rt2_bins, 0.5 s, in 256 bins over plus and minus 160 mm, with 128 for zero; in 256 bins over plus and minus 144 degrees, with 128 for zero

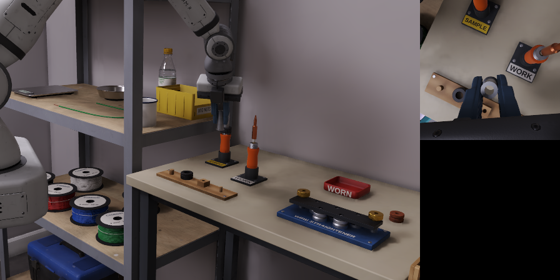R 646 97 175, 25 31 -92, 78 -63 0, 17. Base. Camera 30 -1004 449, 45 85 -26, 89 -46 5

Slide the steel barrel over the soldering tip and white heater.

0 177 95 165 128 128 125 254 128 128 128
